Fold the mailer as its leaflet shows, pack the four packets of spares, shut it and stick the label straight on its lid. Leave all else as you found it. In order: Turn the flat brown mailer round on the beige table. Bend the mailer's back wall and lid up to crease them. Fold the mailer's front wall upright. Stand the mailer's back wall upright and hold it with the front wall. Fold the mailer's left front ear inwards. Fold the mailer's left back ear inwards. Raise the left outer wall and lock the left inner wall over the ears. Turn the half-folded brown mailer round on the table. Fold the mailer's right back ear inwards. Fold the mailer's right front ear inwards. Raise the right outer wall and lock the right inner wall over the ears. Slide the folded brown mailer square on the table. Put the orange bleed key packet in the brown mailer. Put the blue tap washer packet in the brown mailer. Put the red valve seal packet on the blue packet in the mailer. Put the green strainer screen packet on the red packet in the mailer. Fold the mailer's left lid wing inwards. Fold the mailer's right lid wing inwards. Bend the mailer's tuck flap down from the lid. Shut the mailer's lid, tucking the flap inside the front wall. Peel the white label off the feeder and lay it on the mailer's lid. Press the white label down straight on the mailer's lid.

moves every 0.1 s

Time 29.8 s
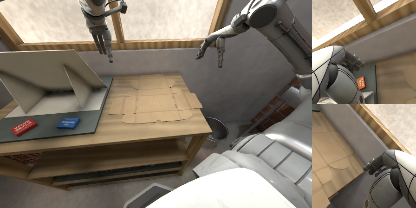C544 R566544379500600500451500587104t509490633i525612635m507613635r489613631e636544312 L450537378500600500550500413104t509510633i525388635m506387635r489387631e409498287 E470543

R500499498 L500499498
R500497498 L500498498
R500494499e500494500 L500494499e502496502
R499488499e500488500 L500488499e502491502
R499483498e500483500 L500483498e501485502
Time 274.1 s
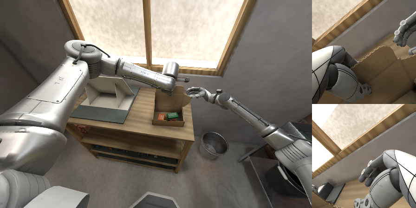C543 R562609400404526513514500599034t515526634i525576636m506576635r489577631e629590283 L528603394500600497486497401000t517456634i526443635m506444635r489445631e440530345 E510543

R499498469 Lt504467483
R491498469t500498501 L499505499t504466483m500508496
R481498475e514483493 Lt503466482
R474499482t499495501e507486501 Lt503466483
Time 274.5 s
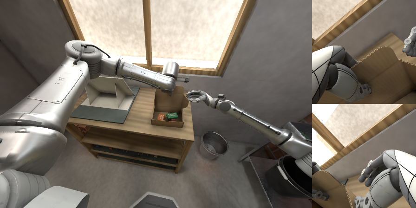C543 R559609389404526514514500599030t515530634i525576636m506576635r489577631e637585277 L528603394499600497486497401000t517457634i526444635m506444635r489444631e440530346 E510543

R468499489500499500500t499493501e495507503 Lt503466483
R464499497t499492501e482530504 Lt503466483
R469499502t499493501 Lt503466483
R482499503 Lt503466483
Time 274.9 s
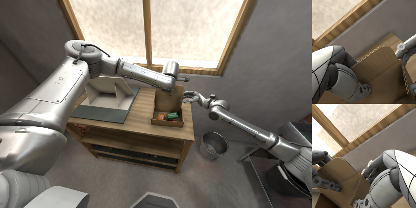C543 R547608388404526513513500599038t514522635i525576636m506576635r489577631e633592278 L529602394499600497486497401000t517457634i526444635m506443635r489444631e440530346 E510543

Lt503466482
Rt500500501 Lt503466482
Rt500501500 Lt503466482
Rt500502500 Lt503467482
Rt500502499 Lt503467482
Rt501504499i500496500m500497500r500498500 Lt503467483i495520490
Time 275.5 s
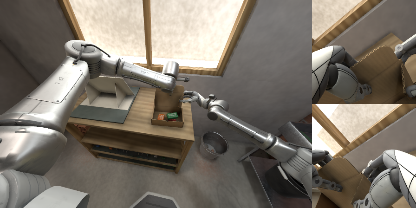C543 R547608388404526513513500599038t514522635i525576636m506576635r489577631e632593278 L529603394499600497486497401000t517457633i526444635m506443635r489444631e440530346 E510543

R497500502i500494500m500495500r500496500 Lt503467483
R497500503t500502500i500494500m500495500 Lt503467483
R496500504i500494500m500495500r500496500 L498505499t503467483
R496500503i500494500m500495500r500496500 Lt503467483
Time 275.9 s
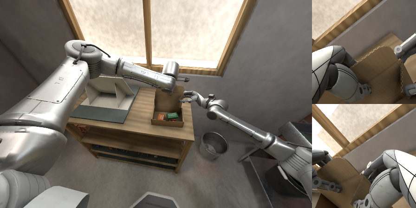C543 R546608389404526513513500599032t514522635i525570636m506570635r489573631e631593279 L529603394499600497486497401000t517456633i524444635m506443635r489444631e440530346 E510543

R496500503i500493500m500495500r500496500 Lt502467483
R496501503i500500499m500495500r500496500 Lt502467483
R496501503i500501499m500495500r500496500 Lt502467483
R496501503m500495500r500496500 Lt502467483
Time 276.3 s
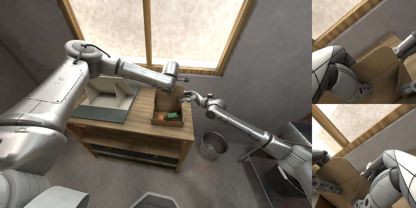C543 R545609391404526513513500599027t514522635i525567635m506564635r489567631e630593280 L529603394499600497486497401000t517457633i524444635m506443635r489444631e440530346 E510543

Rm500495500r500496500 Lt502467483
Rm500495499r500496500 Lt502467483
Rt501510498i500498499m500499499r500495500 Lt502467483
Rt503525494i499490497m500495497 Lt502467483
